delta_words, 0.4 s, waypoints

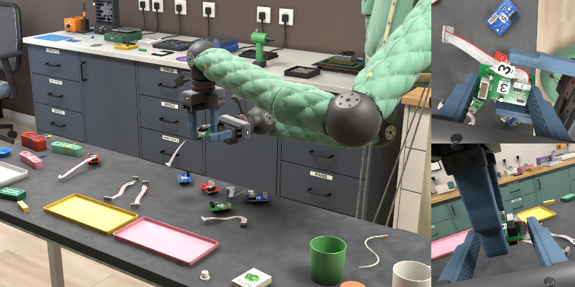R -32 561 1643, -79 1 -62, -62 0 79, 56. L -35 550 1633, 0 100 0, 79 0 61, 59. Camera 1521, 0 34 94, 100 0 0

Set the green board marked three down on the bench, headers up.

R right 0 L left 42 up 7 near 25 cw 1 close 10
